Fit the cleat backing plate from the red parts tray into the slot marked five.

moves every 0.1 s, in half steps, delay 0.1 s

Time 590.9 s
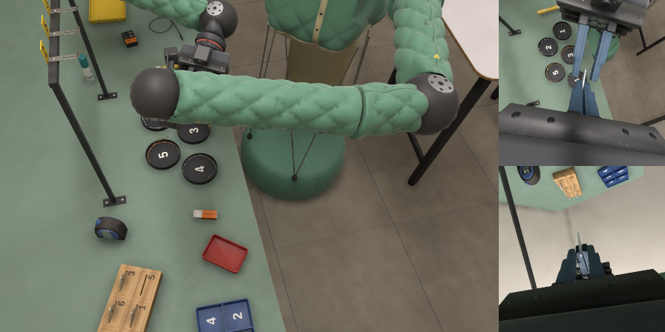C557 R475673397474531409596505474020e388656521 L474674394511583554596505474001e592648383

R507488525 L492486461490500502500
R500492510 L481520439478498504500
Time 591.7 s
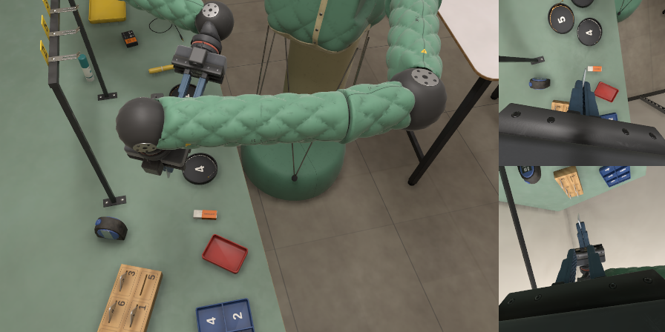C557 R473673395474531409596505474020e388656522 L465689368504597524597502476001e586646385

L471568418460496506500e459518509
L470568416460496506500e455520509
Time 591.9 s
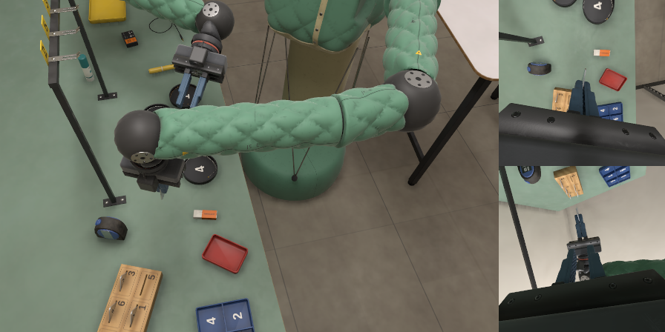C557 R473673395474531409596505474020e388656522 L461697359501599511597502477001e584648385

L470566416463496508500e455526509
L470568414463496508500e455532511
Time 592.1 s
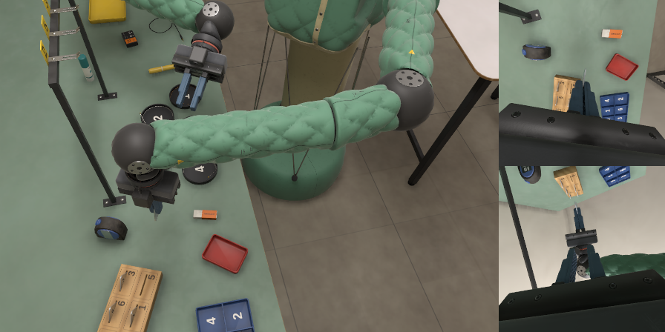C557 R473673396474531409596505474020e388656522 L457706348499600494598500479001e581648386

L472566416463496508500
L472566416461496508500
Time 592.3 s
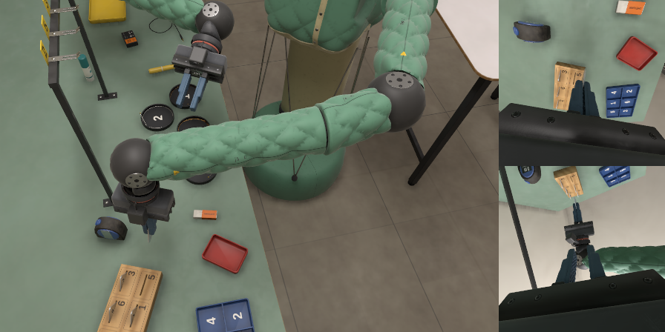C557 R473673395474531409596505474020e388656522 L454713339497598481598500481001e578650386

L475562428465498507500
L480562441471498506500e450542515
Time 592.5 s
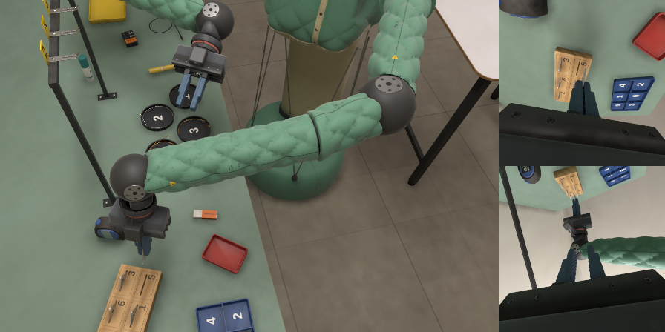C557 R473673395474531409596505474020e388656522 L450720330495595469598499482001e575653387

L488556462480498504500
L495538485
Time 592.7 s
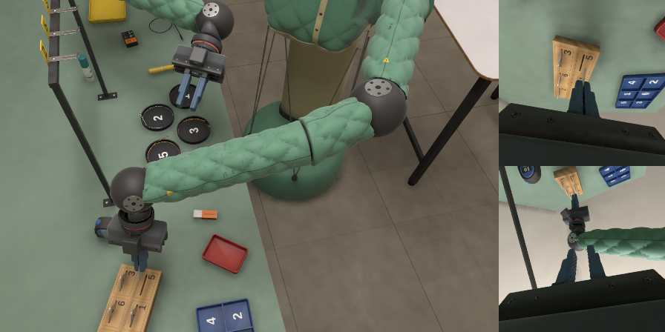C557 R473673395474531409596505474020e388656522 L448727324494592460599499483001e572656388

L502522498
L504508501
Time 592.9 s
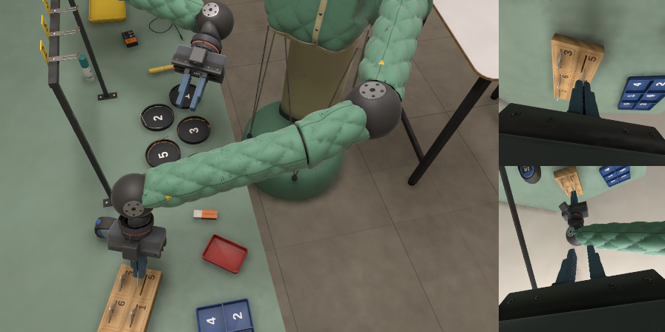C557 R473673395474531409596505474020e388656522 L448731323493591459599499483001e570659388

L504500501
hold
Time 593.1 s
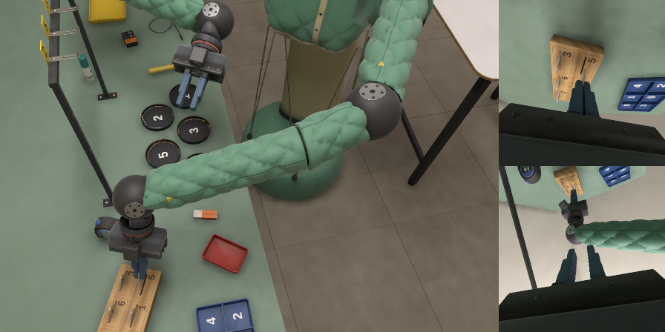C557 R473673395474531409596505474020e388656522 L448732323493591458599500483001e570659388

hold
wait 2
R506498499
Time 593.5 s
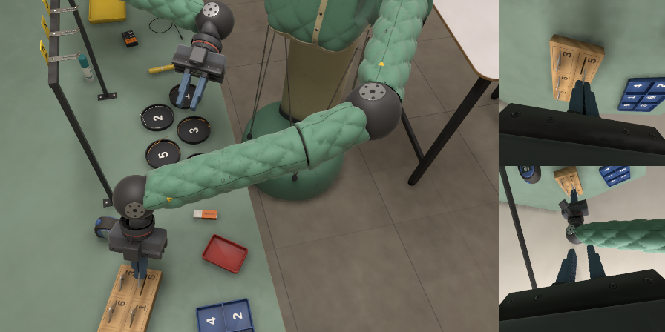C557 R473673395474531409596505474020e388656522 L448732323493591458599500483001e570660388

hold
hold
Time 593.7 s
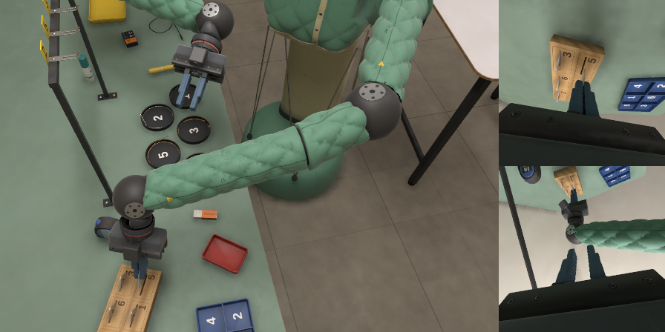C557 R473673395474531409596505474020e388656521 L448732323493591458599500483001e570660388

R504496501
hold
L502498502
L502506498
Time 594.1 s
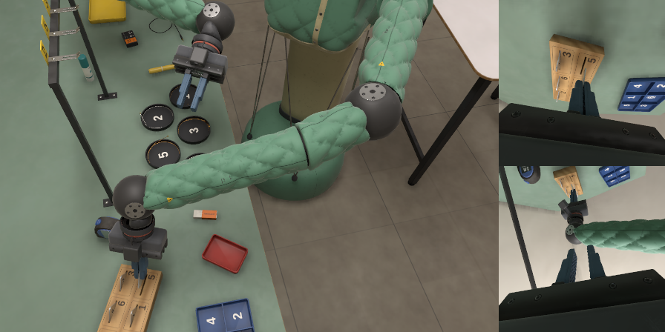C557 R473673395474531409596505474020e388656521 L448732323493591458599500483001e570660388

L501516494500502500500
L500522492
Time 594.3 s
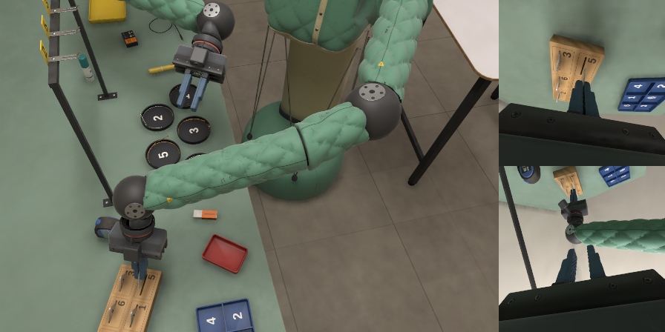C557 R473673395474531409596505474020e388656521 L448733323493591458599500483001e570660388

L500520492498502500500
L499516496
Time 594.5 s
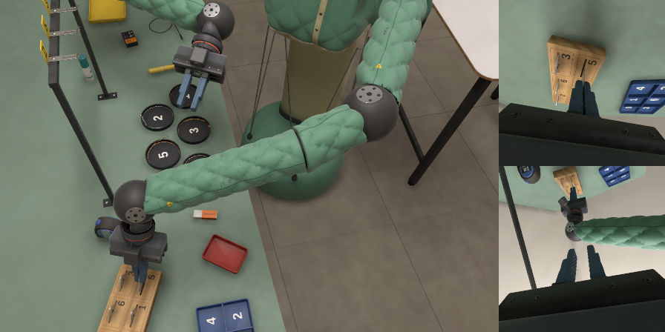C557 R473673395474531409596505474020e388656521 L447736321493591459598499482001e569662388

L502510500
L502504502
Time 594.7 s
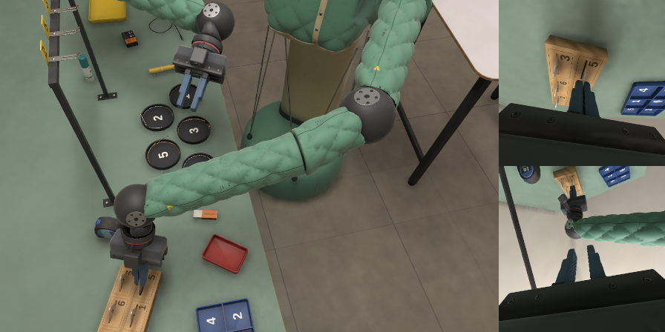C557 R473673395474531409596505474020e388656521 L447737321493590458598499482001e569663389

L504502501
L503504504
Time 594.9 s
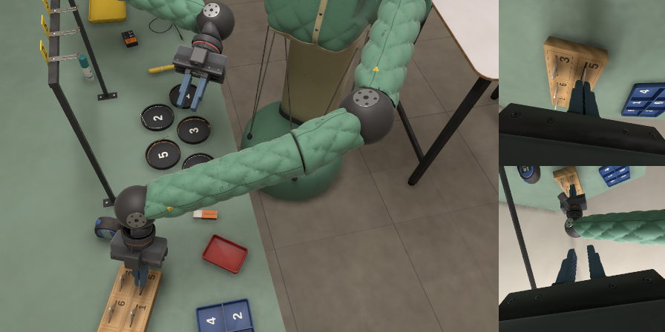C557 R473673395474531409596505474020e388656521 L447739321493590458598499481001e569664389

L502504502
hold
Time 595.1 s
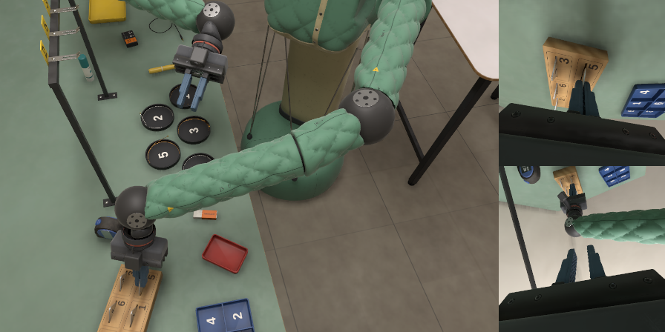C557 R473673395474531409596505474020e388656521 L447739321493590458598499481001e569664389

hold
hold
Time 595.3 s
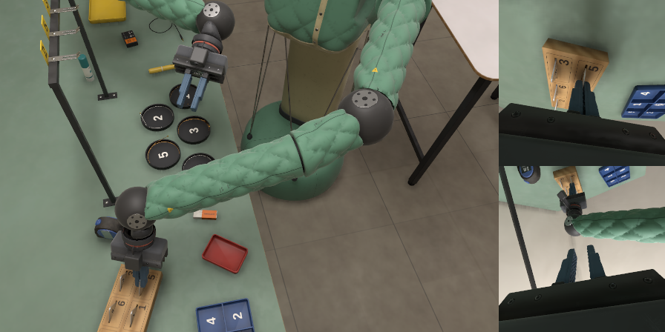C557 R473673395474531409596505474020e388656521 L447740321493590458598499481001e568665389

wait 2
L504498507504500501500
L504500509508500500500
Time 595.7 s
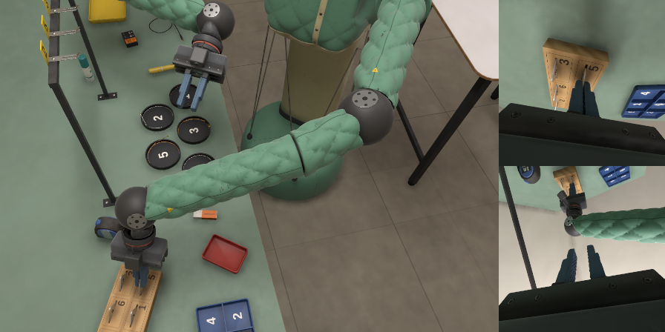C557 R473673395474531409596505474020e388656521 L447740321493590458598499481001e569665389

L506502507514500497500
L505504503518500496500
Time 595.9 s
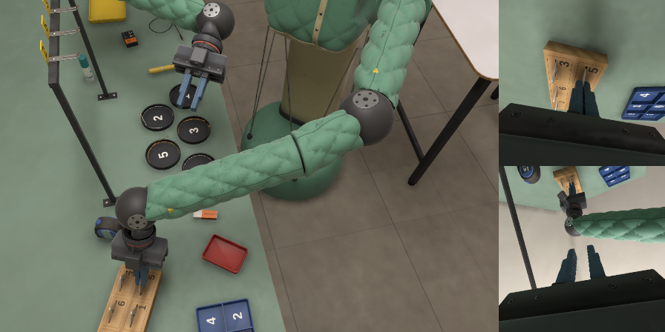C557 R473673395474531409596505474020e388656521 L447740321492591460598500481001e569665389

L502510502518500496500
L504512499516500497500
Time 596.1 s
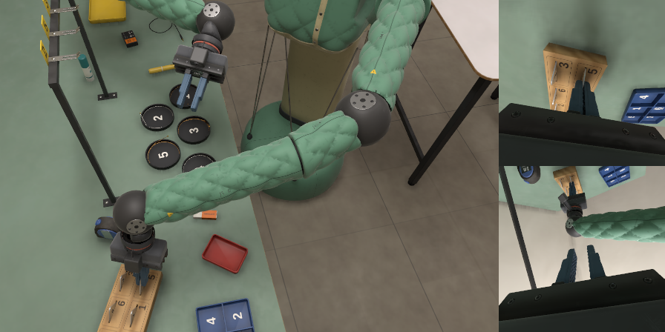C557 R473673395474531409596505474020e388656521 L447741322494594466598500481001e567667389

L502508500510500498500e455522522
L504504501
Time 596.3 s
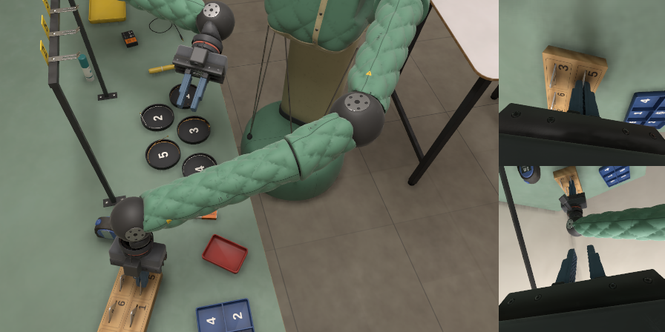C557 R473673395474531409596505474020e388656521 L447742322495596471598500481001e565669390

L502500502
hold
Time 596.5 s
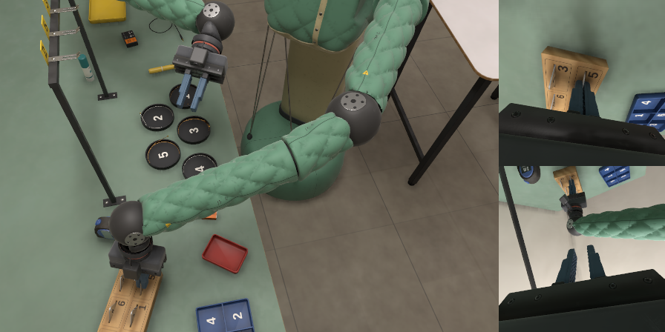C557 R473673395474531409596505474020e388655521 L447744321496596474598499481001e564669391

hold
hold
